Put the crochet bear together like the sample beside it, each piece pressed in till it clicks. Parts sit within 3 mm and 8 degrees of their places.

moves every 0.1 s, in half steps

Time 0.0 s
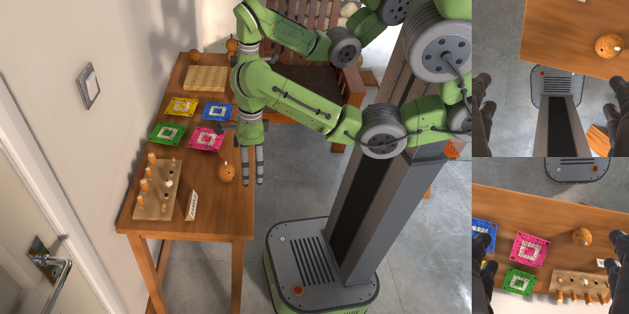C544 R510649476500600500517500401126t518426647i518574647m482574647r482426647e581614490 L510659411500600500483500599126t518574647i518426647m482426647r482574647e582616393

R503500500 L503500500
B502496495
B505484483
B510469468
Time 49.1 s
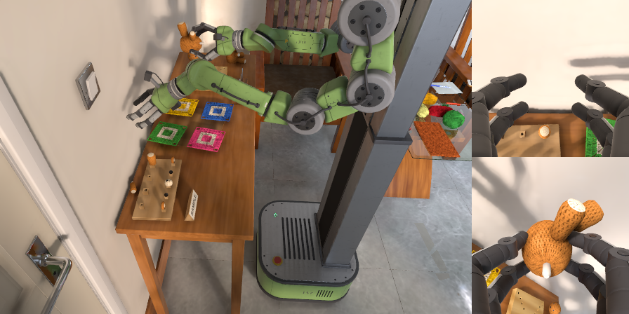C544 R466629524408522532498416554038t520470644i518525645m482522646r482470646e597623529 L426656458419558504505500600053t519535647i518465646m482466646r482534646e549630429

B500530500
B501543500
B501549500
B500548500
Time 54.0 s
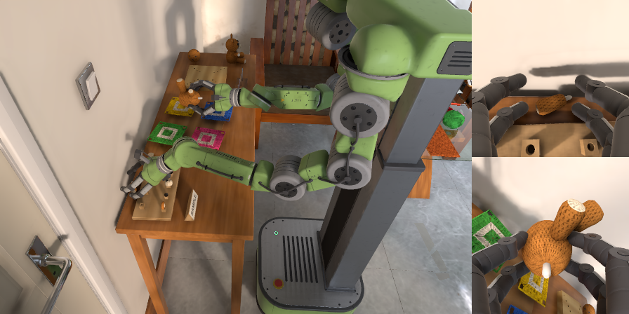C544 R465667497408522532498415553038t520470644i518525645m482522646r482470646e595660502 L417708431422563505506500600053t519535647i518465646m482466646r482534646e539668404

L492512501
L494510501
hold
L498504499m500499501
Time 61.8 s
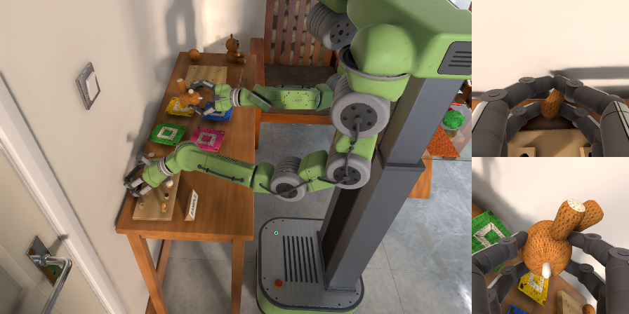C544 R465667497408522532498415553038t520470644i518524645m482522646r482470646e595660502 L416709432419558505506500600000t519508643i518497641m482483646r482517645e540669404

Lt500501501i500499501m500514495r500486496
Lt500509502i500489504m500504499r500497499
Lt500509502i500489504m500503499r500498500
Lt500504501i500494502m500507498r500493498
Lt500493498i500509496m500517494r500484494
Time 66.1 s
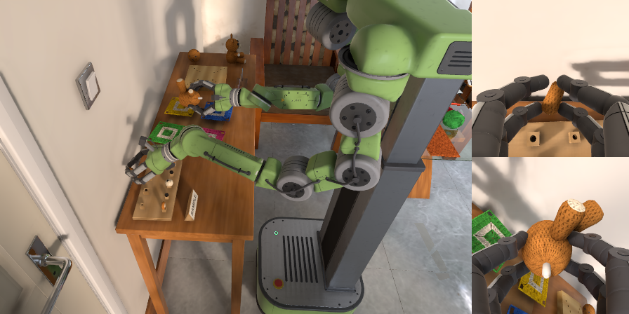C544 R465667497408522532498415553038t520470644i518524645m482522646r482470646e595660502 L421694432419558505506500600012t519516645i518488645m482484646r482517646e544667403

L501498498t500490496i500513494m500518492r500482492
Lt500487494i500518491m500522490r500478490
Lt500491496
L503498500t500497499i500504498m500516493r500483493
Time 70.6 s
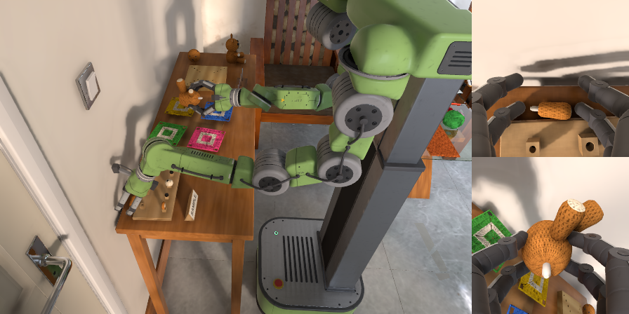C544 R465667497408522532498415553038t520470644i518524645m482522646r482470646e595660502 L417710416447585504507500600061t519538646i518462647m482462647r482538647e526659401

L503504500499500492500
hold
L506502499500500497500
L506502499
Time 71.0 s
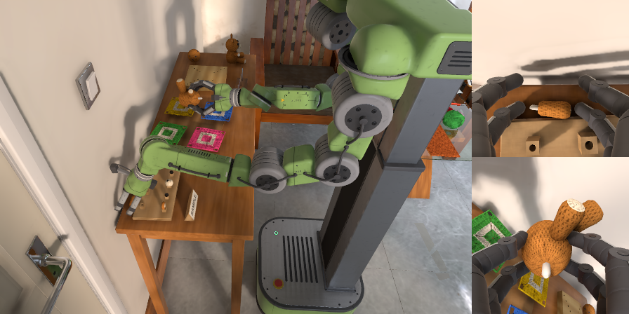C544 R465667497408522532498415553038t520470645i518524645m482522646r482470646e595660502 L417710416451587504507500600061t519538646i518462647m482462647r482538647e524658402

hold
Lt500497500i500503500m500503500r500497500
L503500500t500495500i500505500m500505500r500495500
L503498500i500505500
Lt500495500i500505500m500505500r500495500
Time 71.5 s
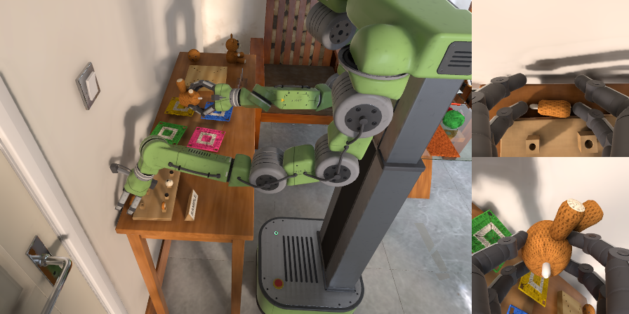C544 R465667497408522532498415553038t520470645i518524645m482522646r482470646e595660502 L417710416451587504507500600052t519534646i518466647m482466647r482535647e524658402

L501498498i500504500m500504500r500495500
Lt500497499i500505499m500505499r500495499
Lt500493499i500510498m500510498r500489498
Li500510498m500511498r500489498
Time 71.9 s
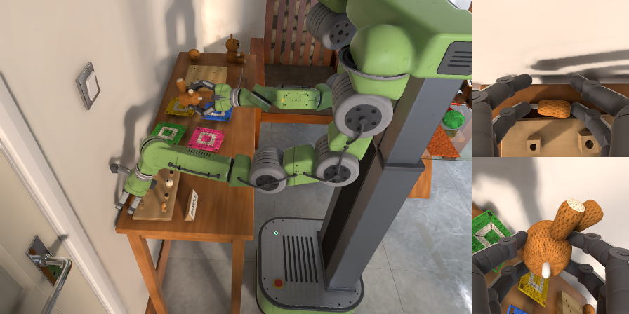C544 R465667497408522532498415553038t520470645i518524645m482522646r482470646e595660502 L417710416451587504507500600038t519528646i518474645m482469646r482532646e524658402

Lt500494499i500508498m500511498r500489498
Lt500504501i500494501m500500501r500499500
Li500492502m500498501
hold
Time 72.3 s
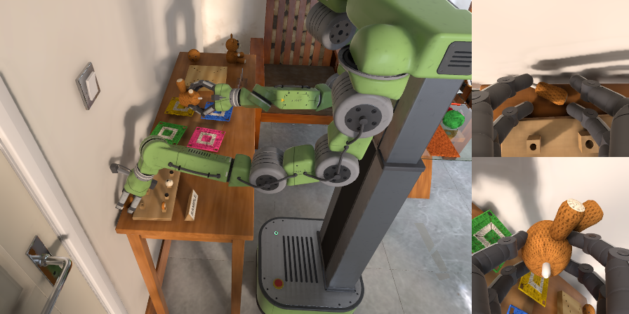C544 R465667497408522532498415553038t520470645i518524645m482522646r482470646e595660502 L417710416451587503507500600042t519529646i518472646m482471647r482529646e524658402

hold
hold
Li500499500
hold
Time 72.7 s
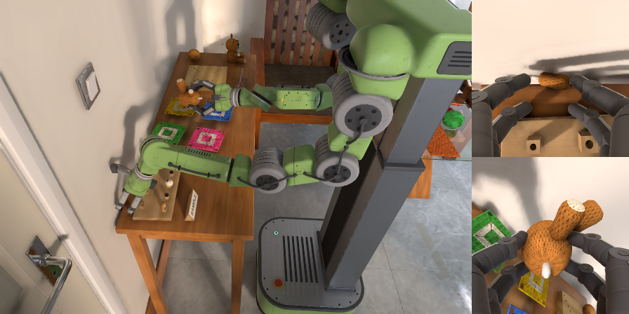C544 R465667497408522532498415553038t520470645i518524645m482522646r482470646e595660502 L417710416451587503507500600044t519530647i518470646m482470647r482530646e524658402

hold
hold
L503498502
L506496509
L505496521
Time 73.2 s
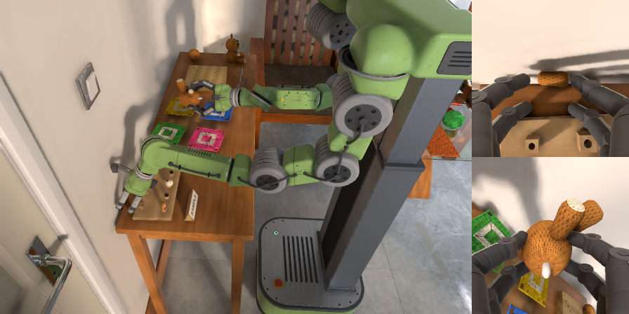C544 R465667497408522532498415553038t520470645i518524645m482522646r482470646e595660502 L417710417451587503507500600045t519530647i518470646m482470647r482530646e524658402

L505496531
L507498532
L510498527
L510500517r500501501
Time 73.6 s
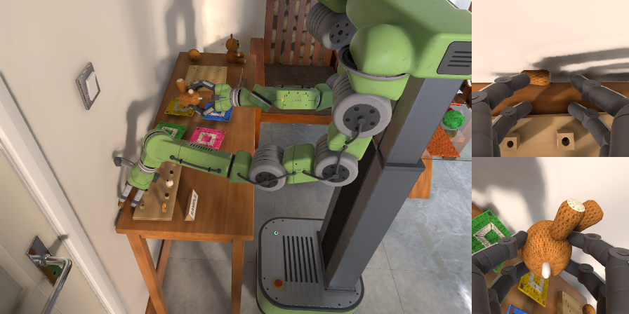C544 R465667497408522532498415553038t520470645i518524645m482522646r482470646e595660502 L418709422451587503507500600045t519530647i518470646m482470647r482530646e525658404

L509500509
hold
hold
hold
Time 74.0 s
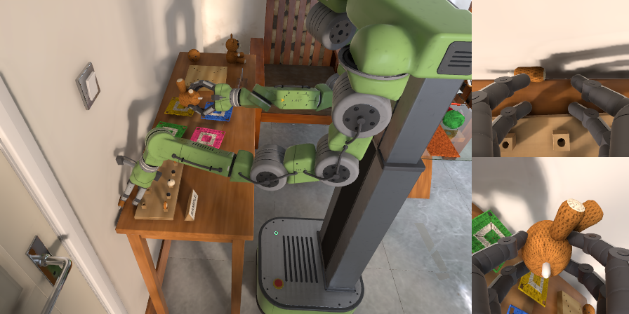C544 R465667497408522532498415553038t520470645i518524645m482522646r482470646e595660502 L419709424451587503507500600045t519530647i518470646m482470647r482530647e525658404

Lr500501500
Lt500497500i500503500m500504500r500496500
L504498501t500495500i500505500m500505500r500494500
L508498499t500495500m500505500
L516498499t500499500i500501500m500502500r500498499
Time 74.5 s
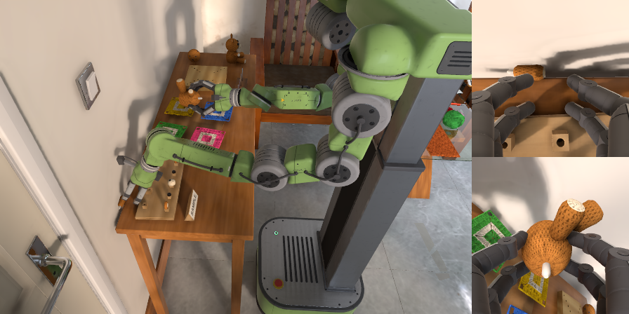C544 R465667497408522532498415553038t520470645i518524645m482522646r482470646e595660502 L420709424451587504507500600036t519525647i518474646m482474647r482526647e526658404

L521498498t500488496i500518495m500519494r500481494
L523498499t500477491i500533486m500534485r500466485
L521498498t500473488i500537481m500537481r500462481
L518500498t500510504i500487505m500485505r500516505
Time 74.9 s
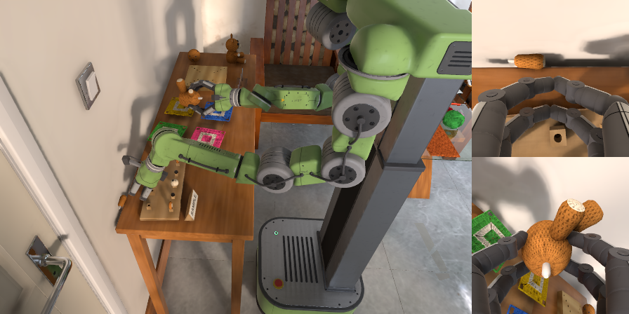C544 R465667497408522532498415553038t520470645i518524645m482522646r482470646e595660502 L424709424451587504507500600000t519508640i518497638m482495639r482505640e530660404

L513500499r500520507
L506494499t500515505
L504488501m500490502r500517505
L502470501m500497501r500513504
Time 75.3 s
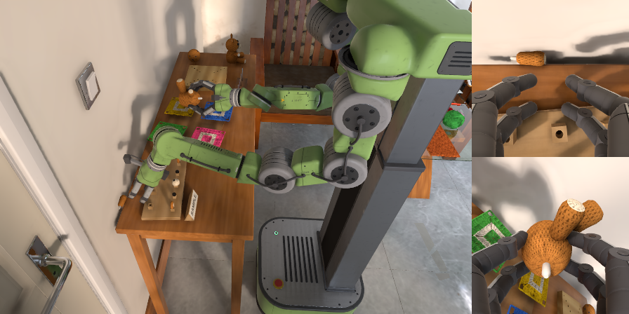C544 R465667497408522532498415553038t520470645i518524645m482522646r482470646e595660502 L425707424451587504507500600032t519524646i518477647m482476646r482524647e531660403

L500454497501496498500r500509502
L501450488507484497500r500500499
L505460479512474497500r500496499
L509478477517468497500
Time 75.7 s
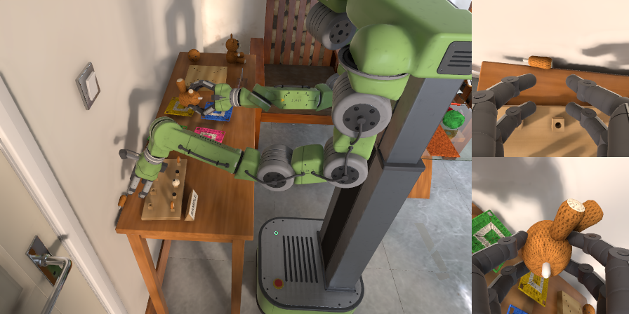C544 R465667497408522532498415553038t520470645i518524645m482522646r482470646e595660502 L426698421452588503495494600032t519524646i518476647m482476647r482526647e530657403

L510492475518464496500
L511500474518464496500
L510500473518464496500r500499500
L511500474516464494500
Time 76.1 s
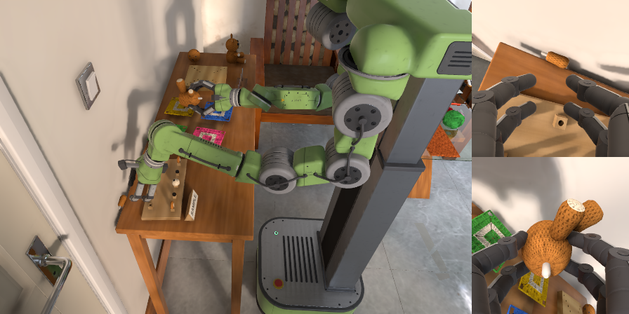C544 R465667497408522532498415553038t520470645i518524645m482522646r482470646e595660502 L427698416454589502469482593032t519524646i518476647m482476647r482524647e531658401

L511500474516464494500
L510498475518464496500
L510500475518464496500
Ri500445458m500447449 L510500475516464494500
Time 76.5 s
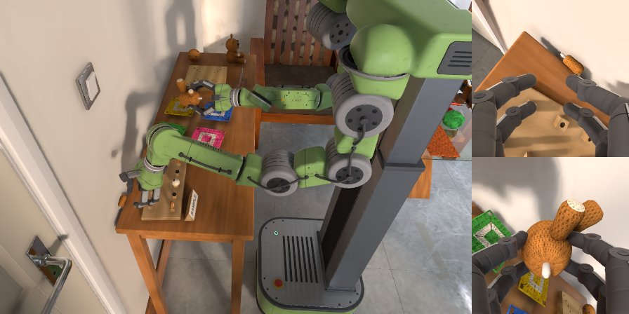C544 R465667497408522532498415553038t520470645i518524645m482522646r482470646e595660502 L429699411457590502445473579032t519524646i518476647m482476647r482524647e531658400

L509500477516464494500
L507498480515464496500
L507498480515464496500
L506498482515464496500
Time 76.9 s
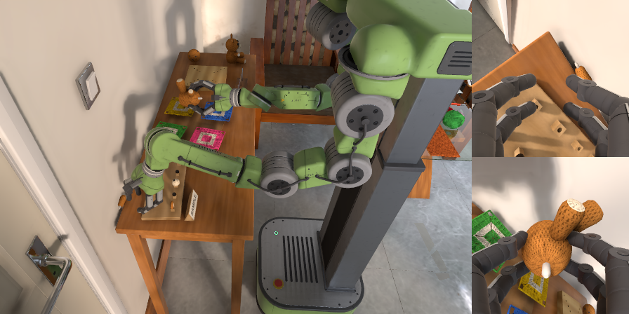C544 R465667497408522532498415553038t520470645i518524645m482522646r482470646e595660502 L431699406460592501426467558032t519524646i518476647m482476647r482524647e531659398

L505500486517464497500
L504500488515464496500
L504500488515464496500
L501498491515464496500
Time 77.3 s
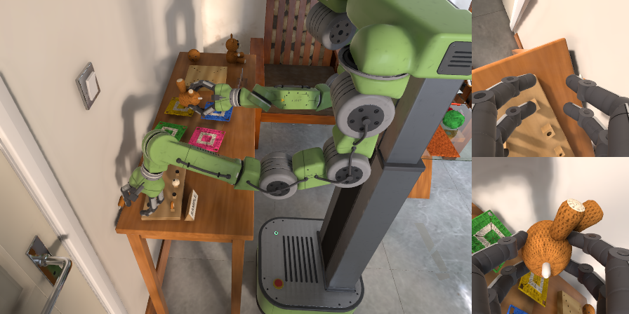C544 R465667497408522532498415553038t520470645i518524645m482522646r482470646e595660502 L431699404462593502413464533032t519524646i518476647m482476647r482524647e530659398

L500500493514464495500
L499500494514462495500
L499500494514462495500
L499498494514464498500
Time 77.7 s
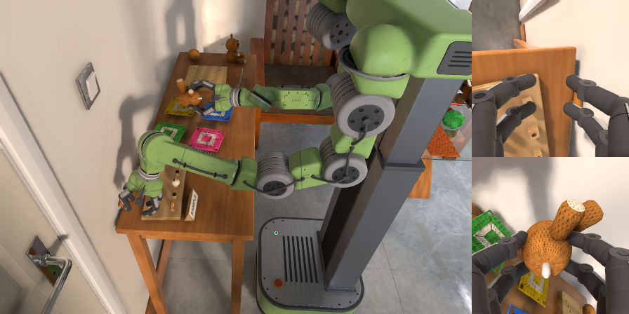C544 R465667497408522532498415553038t520470645i518524645m482522646r482470646e595660502 L431699403465594501406465505032t519524646i518476647m482476647r482524647e528658397

L499498494514464498500
L500498497514462495500
L498500499514462495500
L496500499512462497500
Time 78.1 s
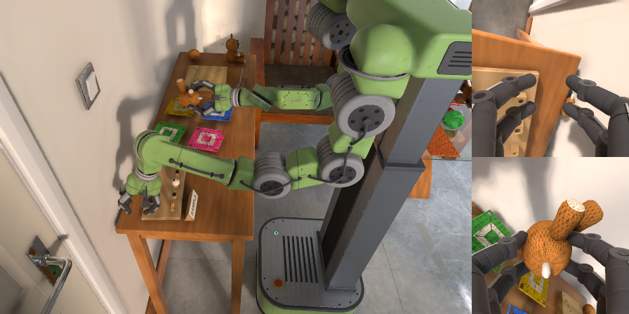C544 R465667497408522532498415553038t520470645i518524645m482522646r482470646e595660502 L430699402468595501408469476032t519524646i518476647m482476647r482524647e526658397

L496500499512462497500
L495498504512464497500
L494498505512464497500
L493500507512462497500
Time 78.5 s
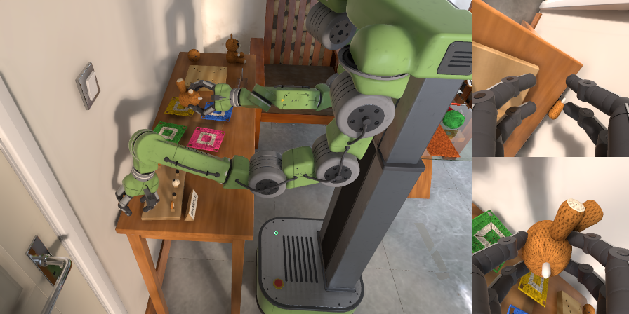C544 R465667497408522532498415553038t520470645i518524645m482522646r482470646e595660502 L428699403470595501418475450032t519524646i518476647m482476647r482524647e523657398

L491500509512462497500
L492498511511462495500
L491498513511462495500
L487498515510462497500
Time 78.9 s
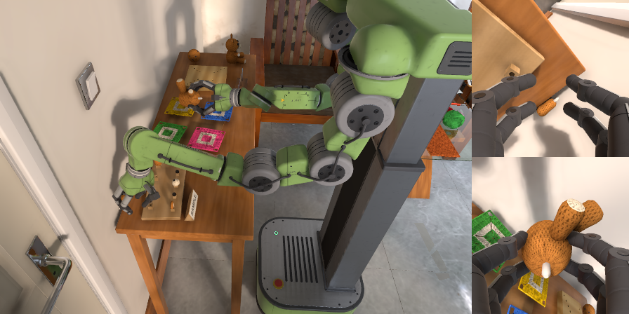C544 R465667497408522532498415553038t520470645i518524645m482522646r482470646e595660502 L426700405473596501434482427032t519524646i518476647m482476647r482524647e519656399

L487500515510462497500
L487498515510462497500
L488500516510462497500
L487498518510462497500
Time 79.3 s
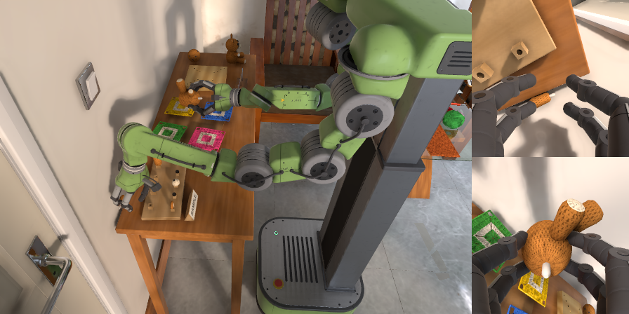C544 R465667497408522532498415553038t520470645i518524645m482522646r482470646e595660502 L423700409475597500457489411032t519524646i518476647m482476647r482524647e514654400

L488498516511462495500
L487500515511462495500
L487500515510462497500
L489498515508466499500
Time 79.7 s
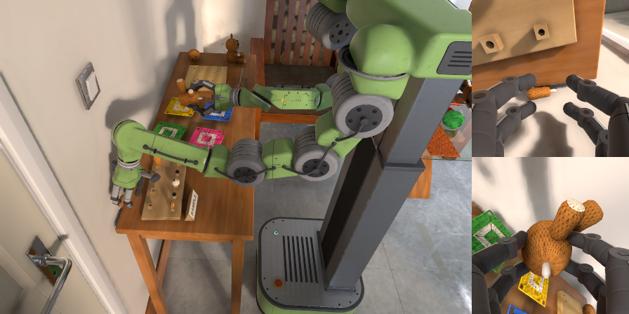C544 R465667497408522532498415553038t520470645i518524645m482522646r482470646e595660502 L420700412479598500483496402032t519524646i518476647m482476647r482524647e510652402

L492498511508472499500
L494498508507480497500
L496498505503488500500
L500500503502494501500
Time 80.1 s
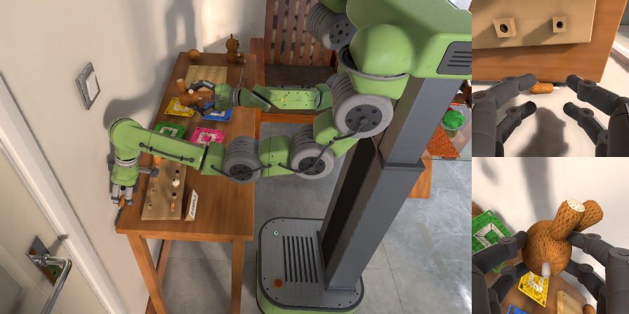C544 R465667497408522532498415553038t520470645i518524645m482522646r482470646e595660502 L419700414479598501495500400032t519524646i518476647m482476647r482524647e507650403

hold
hold
hold
L500502500
L497508500
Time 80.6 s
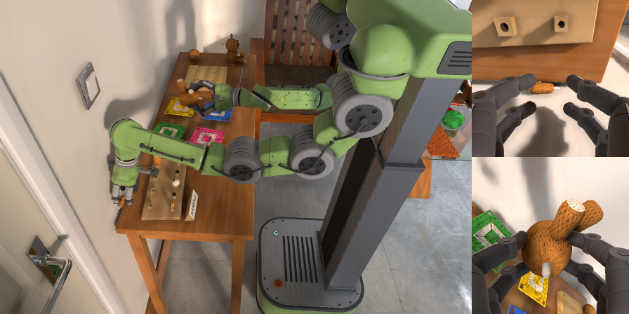C544 R465667497408522532498415553038t520470645i518524645m482522646r482470646e595660502 L419701414479598501496500400032t519524646i518476647m482476647r482524647e508650403

L493518500
L488526499
L491530499
L494524498500500500500
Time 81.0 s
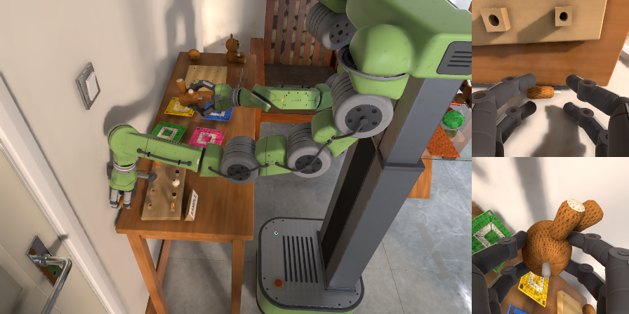C544 R465667497408522532498415553038t520470645i518524645m482522646r482470646e595660502 L416706414479598501496500400032t519524646i518476647m482476647r482524647e506650403

L498518499
L500510500
L503508500
hold
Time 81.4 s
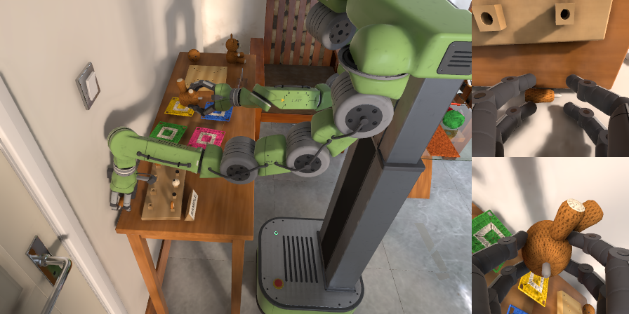C544 R465667497408522532498415553038t520470645i518524645m482522646r482470646e595660502 L416708414479598501496500400032t519524646i518476647m482476647r482524647e505651403

L503504500
hold
hold
L506502499
L508502499
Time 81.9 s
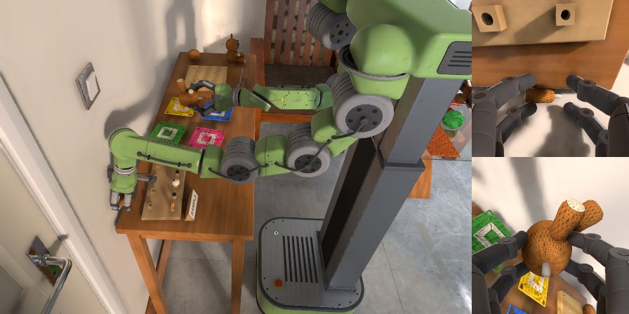C544 R465667497408522532498415553038t520470645i518524645m482522646r482470646e595660502 L416708414479598501496500400032t519524646i518476647m482476646r482524647e506651403

L510500500
L513500499
L513500499
L514498498
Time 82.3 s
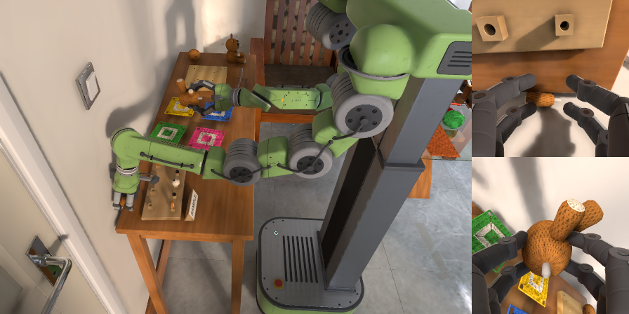C544 R465667497408522532498415553038t520470645i518524645m482522646r482470646e595660502 L418708414479598501496500400032t519524646i518476647m482476647r482524647e507652403

L513498499
L513500499
L513500499
L514498498
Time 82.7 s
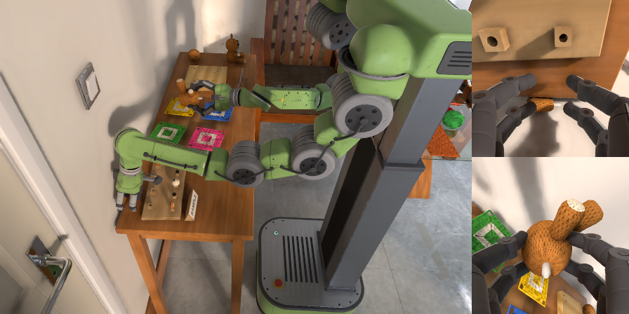C544 R465667497408522532498415553038t520470645i518524645m482522646r482470646e595660502 L420709414479598501496500400032t519524646i518476647m482476647r482524647e509654403

L516500499
L513500499
L512498501
L508492499
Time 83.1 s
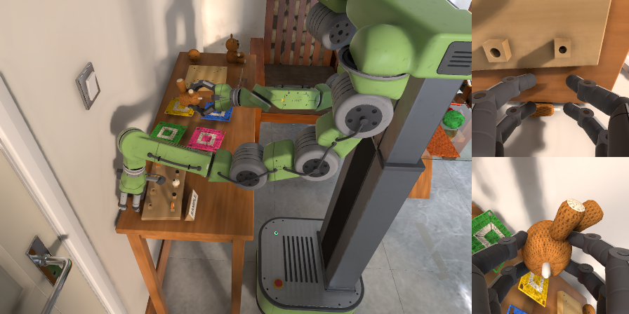C544 R465667497408522532498415553038t520470645i518524645m482522646r482470646e595660502 L423708414479598501496500400032t519524646i518476647m482476647r482524647e512655402

L508488499
L506486499
L503480500
L500476500
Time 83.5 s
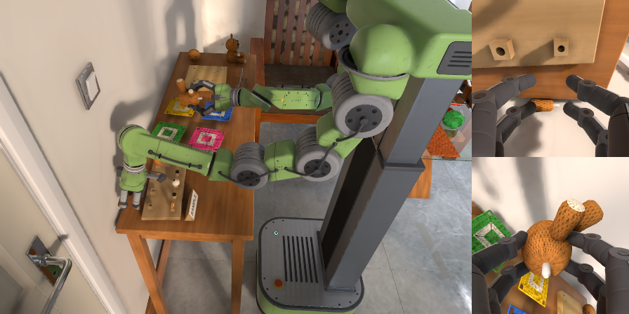C544 R465667497408522532498415553038t520470645i518524645m482522646r482470646e595660502 L423705414479598501496500400032t519524646i518476647m482476647r482524647e512655402

L498480499
L497484500
L498490499
hold
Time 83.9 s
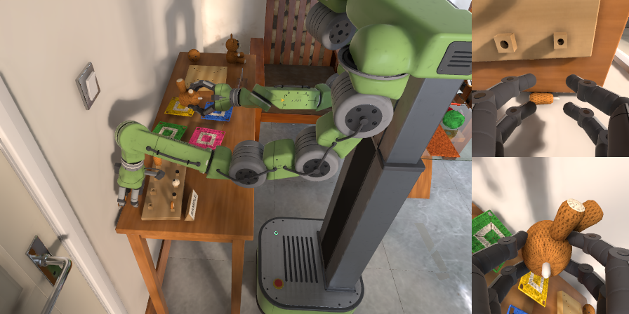C544 R465667497408522532498415553038t520470645i518524645m482522646r482470646e595660502 L422703414479598501496500400032t519524646i518476647m482476647r482524647e511654403

L503498500
hold
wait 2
Re498502499 L496502499501500506500e504498498
L490508497501500513500
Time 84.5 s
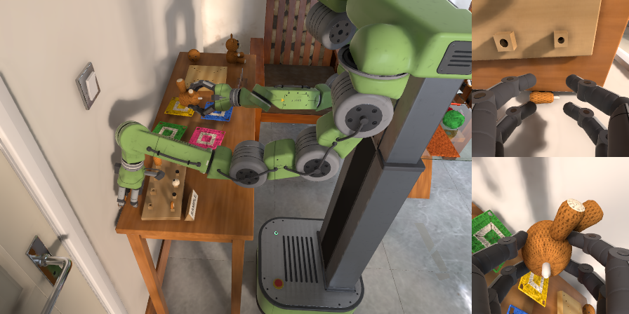C544 R465667497408522532498415553038t520470645i518524645m482522646r482470646e595660502 L422703414477597501496500400032t519524646i518476647m482476647r482524647e511653402

L479518495500500520500
L472526495501500526500
L478524496502500521500
L491520499
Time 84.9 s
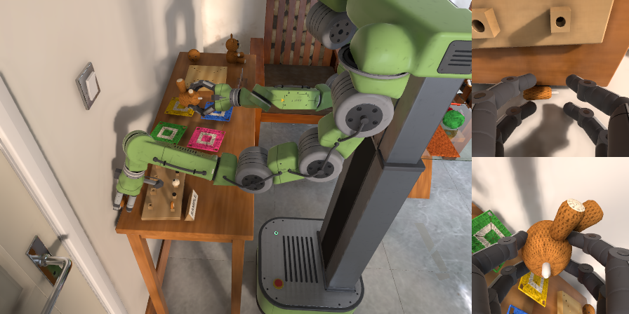C544 R465667497408522532498415553038t520470645i518524645m482522646r482470646e595660502 L416708413464593502496501400032t519524646i518476647m482476647r482524647e515658402

L498512499499500504500
L501508498
L503502500498500499500
L506500499499500494500
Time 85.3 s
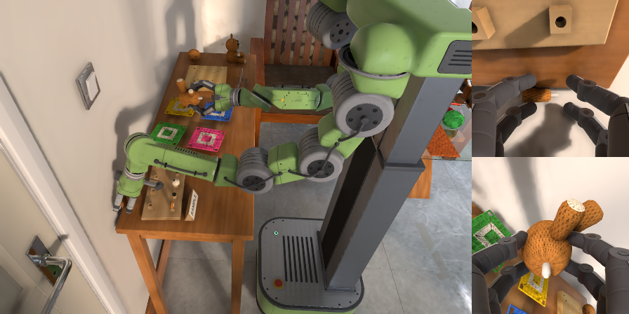C544 R465667497408522532498415553038t520470645i518524645m482522646r482470646e595660502 L416709413464593502496500400032t519524646i518476647m482476647r482524647e515659402

L507498500500500490500
L507496500501500488500
L507494500500500490500
L508494499500500490500
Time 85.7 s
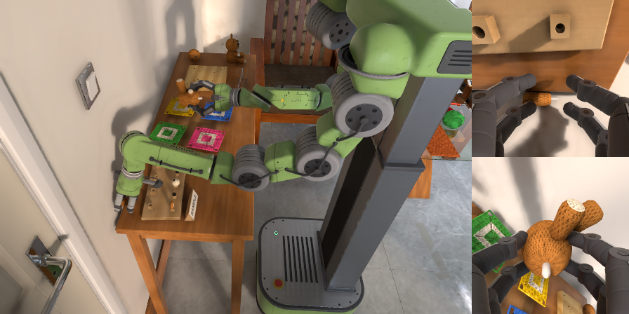C544 R464667497408522532498415553038t520470645i518524645m482522646r482470646e595660502 L418709413471596502496500400032t519524646i518476647m482476647r482524647e513656402

hold
hold
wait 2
L503498502t500506500i500494500m500494500r500506500
L503496507500500497500t500511500i500488500m500489500r500512500
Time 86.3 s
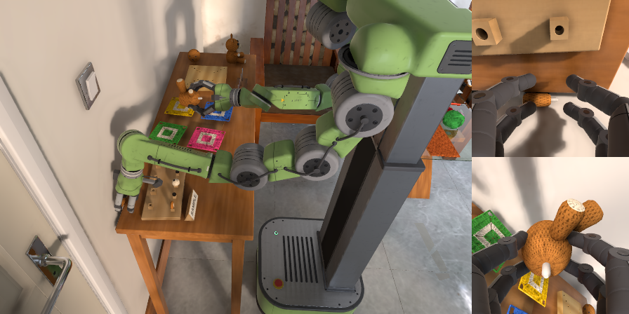C544 R465667497408522532498415553038t520470645i518524645m482522646r482470646e595660502 L418709413472596502496500400035t519526646i518475647m482475647r482525647e512655402

L503492512499500494500t500510500m500489500
L506488516499500492500
L509492521499500487500
L511498525500500483500
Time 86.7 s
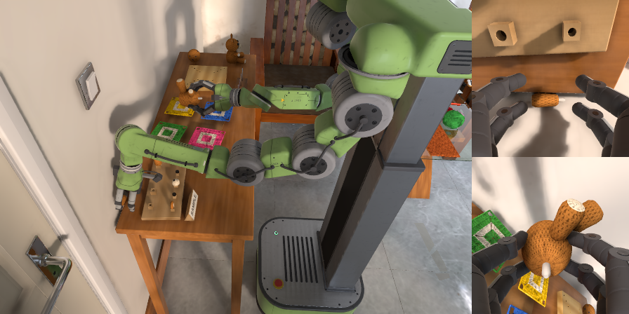C544 R465667497408522532498415553038t520470645i518524645m482522646r482470646e595660502 L419707416478598501496500400055t519535646i518465647m482465647r482535647e509652404

L509508521500500483500
L508514513499500487500
L504514505500500493500
L503510500501500496500
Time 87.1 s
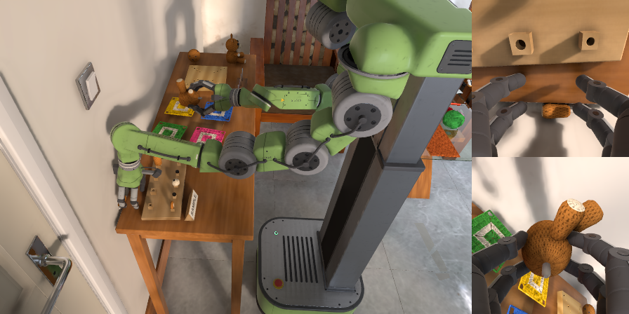C544 R465667497408522532498415553038t520470645i518524645m482522646r482470646e595660502 L421710420487599501496500400055t519535646i518465647m482464647r482536647e505648406

L501506498
L503504500
hold
hold
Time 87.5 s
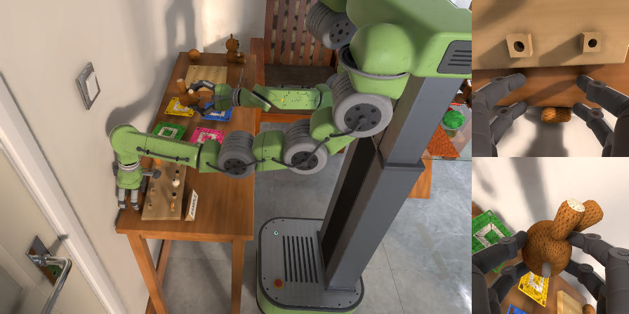C544 R465667497408522532498415553038t520470645i518524645m482522646r482470646e595660502 L421711420489599501496500400055t519535646i518465647m482464647r482536647e504648406

hold
L498498499
L493498500
L493498500
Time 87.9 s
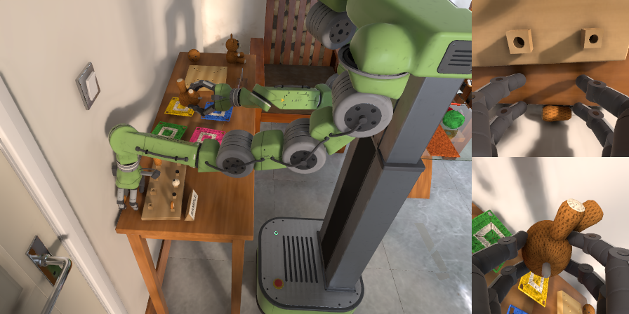C544 R465667497408522532498415553038t520470645i518524645m482522646r482470646e595660502 L420711420489599501496500400055t519535646i518465647m482464647r482536647e503648406

L494498498
L497500498500500503500
L495498496
L496498495
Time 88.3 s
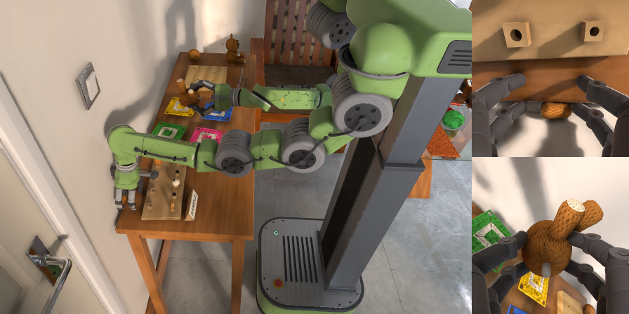C544 R465667497408522532498415553038t520470645i518524645m482522646r482470646e595660502 L418711419488599501496501400055t519535646i518465647m482464647r482536647e502647406

L496496495500500503500
L496498495
L498498496
L498498496499500502500
